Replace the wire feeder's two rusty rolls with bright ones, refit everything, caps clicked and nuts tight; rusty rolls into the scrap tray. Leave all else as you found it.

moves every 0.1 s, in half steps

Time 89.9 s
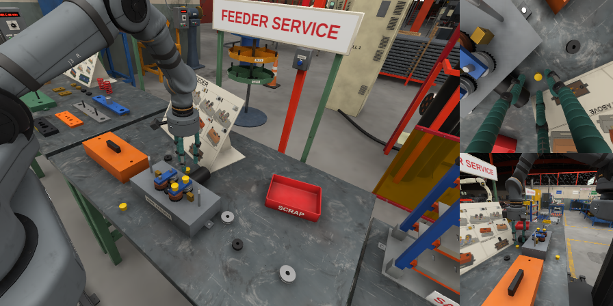C537 R469627403500600501420500560050e450509372

R485414454
R483422440
R478438427
R474458417
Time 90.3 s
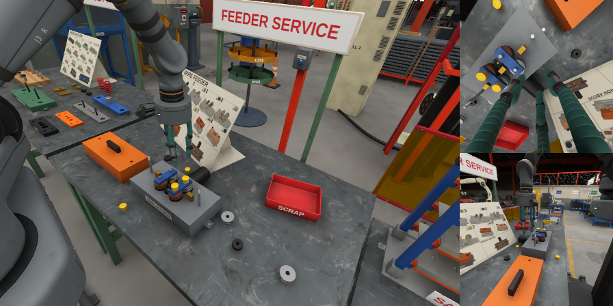C537 R465611390501600501420500560050e444493359

R473480413
R474496417
R481514442
R491530467
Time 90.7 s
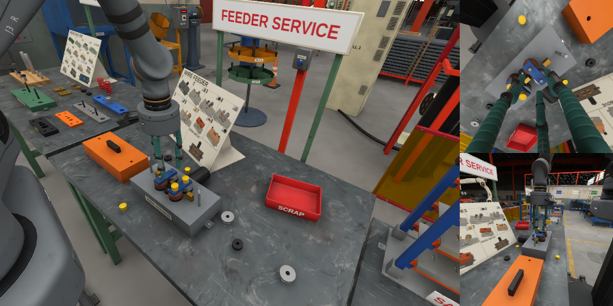C537 R460611375500600501420500560050e440486350

R496532488
R498526497
R500520500
R500518500
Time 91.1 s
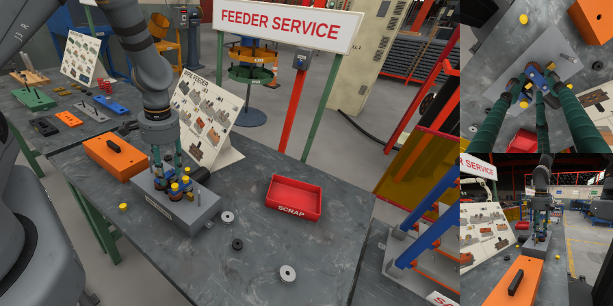C537 R460617374500600500420500560050e443490353

hold
R500504500
hold
R500500500500500500474
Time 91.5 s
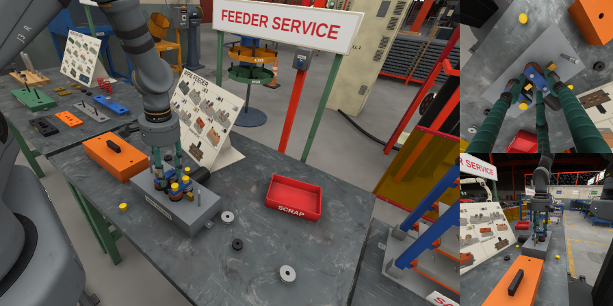C537 R460618374500600500420500560050e443491354

hold
hold
hold
hold
